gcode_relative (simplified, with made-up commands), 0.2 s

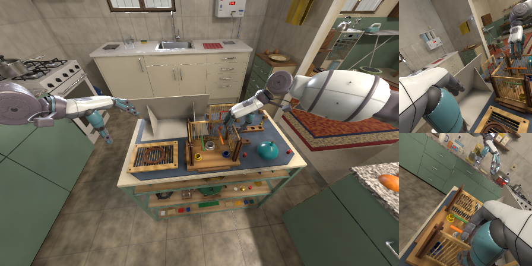R 611 -292 184, 4 6 -100, 19 98 7, 24, tips 21 35 153, 30 80 154, 6 79 154. L 646 181 280, 8 -29 -95, -72 65 -25, 119, tips 21 14 152, 30 -130 154, 6 -130 154. Base. Head -14 46. Camera 210 -19 626, 68 -16 -72, -24 -97 0

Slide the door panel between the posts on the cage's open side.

T1 G91 G1 X0.0 Y0.0 Z0.0 A0.0 B0.0 C0.0 S26.1
T1 M100 (thumb) -0.1 1.3 0.0
